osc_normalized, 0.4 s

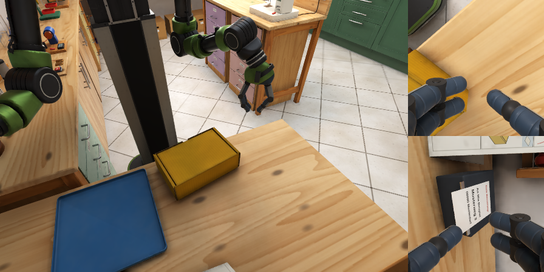R 671 -473 932, 82 4 -57, 57 3 82, 26, tips 0 -22 145, 12 21 146, -12 21 147. L 432 307 957, 12 -12 -99, 67 74 0, 20, tips 0 19 145, 12 -17 146, -12 -18 146. Base. Camera 932 -65 1407, -68 25 -69, 39 92 -5

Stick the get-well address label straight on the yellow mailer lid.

[0.163, -0.044, -0.271, 0.000, 0.000, 0.000, 0.59, 0.000, 0.000, 0.000, 0.000, 0.000, 0.000, 0.000, 0.000, 0.000, 0.000, 0.000, 0.000, 0.000, 0.000, 0.000, 0.69, 0.000, 0.000, 0.000, 0.000, 0.000, 0.000, 0.000, 0.000, 0.000, 0.000, 0.000, 0.000]
